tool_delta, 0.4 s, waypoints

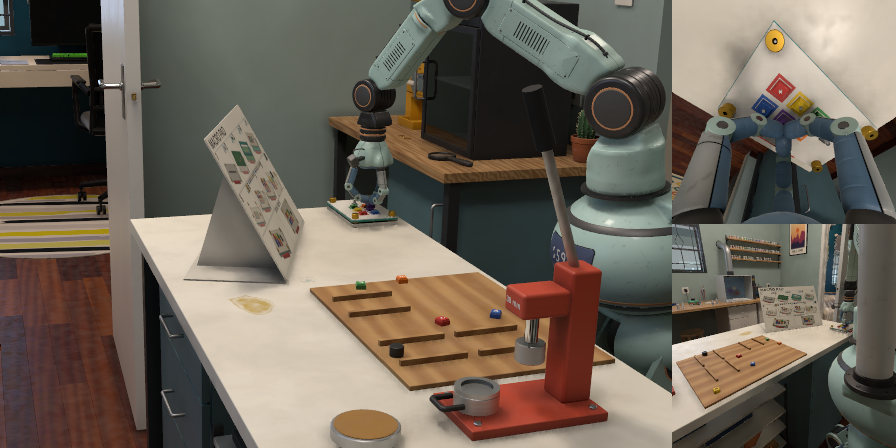R 92 555 2219, 0 100 0, -50 0 87, 1, tips 0 -9 131, 7 4 131, -7 4 131. Base. Camera 590, 1 26 96, 100 -2 0

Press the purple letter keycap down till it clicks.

R501499488501500500499t500504499i494497497m506497497
